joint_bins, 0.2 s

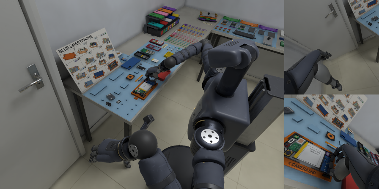R joints 98 74 -104 135 49 -75 84, 455 -283 25, 3 4 -100, 96 -27 2, 0, tips 18 34 106, 19 55 108, 7 44 65, -10 41 58, -22 41 53. L joints 85 100 -47 127 96 -87 29, 365 405 219, 0 0 -100, -100 0 0, 96, tips 15 12 123, 21 -106 124, 4 -106 125, -13 -107 122, -28 -104 102. Torso joints 541. Base. Camera 203 635 800, 23 -68 -69, -93 -37 7

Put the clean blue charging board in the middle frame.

126 128 127 128 125 129 129 0 128 128 128 128 128 128 128 128 128 128 128 128 128 128 128 128 128 128 128 128 128 128 255 128 128 128 128 128 128 128 128 128 128 128 128 128 128 128 128 128 128 128
